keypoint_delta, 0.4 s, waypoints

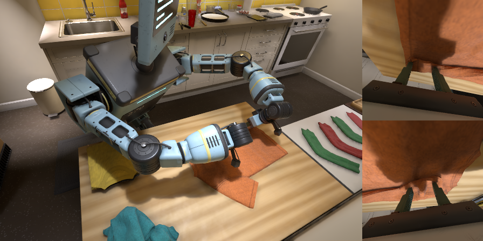R 145 616 485, -32 87 39, -77 1 -64, 50. L 364 623 655, -24 85 47, -89 0 -46, 50. Base. Camera 648, 3 68 73, 100 -4 0

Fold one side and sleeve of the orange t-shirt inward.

R502494498503502495503502495 L502494499497503492505503496 B500500500
